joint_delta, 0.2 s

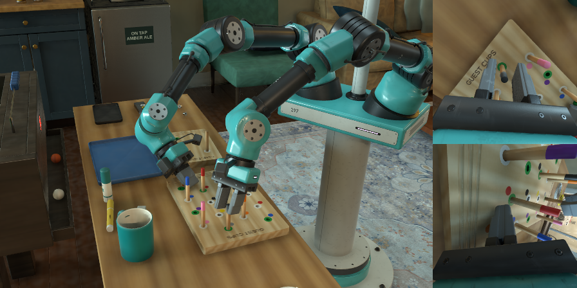R joints 2 71 49 34 65 -18, 794 -116 35, 0 77 -64, 0 64 77, 0. L joints -13 69 61 -43 37 -138, 882 77 87, 42 1 -91, 2 -100 0, 28. Camera 1605 619 709, -70 -56 -45, -62 78 0

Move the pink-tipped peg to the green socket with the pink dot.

R500503499496497499501 L500500499501501499500
